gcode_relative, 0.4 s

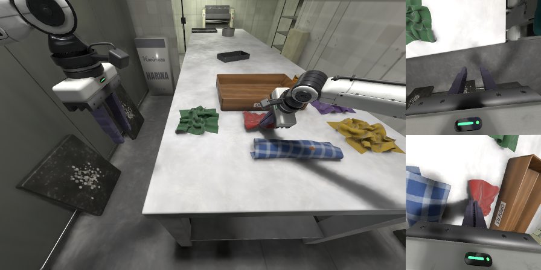R 606 -266 50, 50 0 -87, 87 1 50, 3. L 429 230 161, 0 0 -100, -100 -1 0, 40. Base. Head 0 45. Camera 151 0 428, 71 0 -71, 0 -100 0

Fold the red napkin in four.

T1 G91 G1 X-20.0 Y-0.3 Z-16.4 A0.0 B0.0 C0.0 S5.5
